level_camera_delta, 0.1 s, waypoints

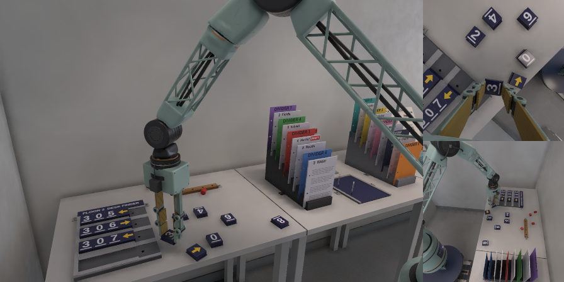R -133 568 783, 2 100 0, 85 -1 -53, 49. Base. Camera 639, 0 31 95, 100 0 0

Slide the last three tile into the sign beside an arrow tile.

R459502488500539501491 B500500500
